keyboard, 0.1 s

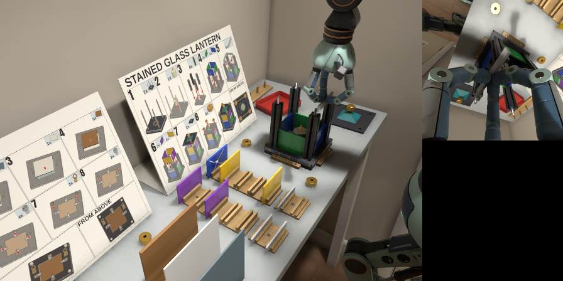R 252 425 743, -3 100 1, -80 -3 60, 2, tips 0 -11 133, 6 5 132, -6 4 132. Base. Camera 1396, -2 58 81, 100 3 0

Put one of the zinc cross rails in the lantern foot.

> d3 r1 w11 x2
